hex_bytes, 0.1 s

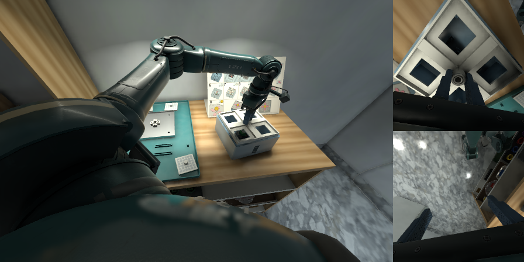R 396 163 -90, 0 100 0, -73 0 69, 110. L 217 362 422, -1 100 0, -69 -1 -72, 25. Base. Head 43 46. Camera 483, 0 71 70, 100 0 0

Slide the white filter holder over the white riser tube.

8008008008008008000008007FF821800800800FFF800800800800800
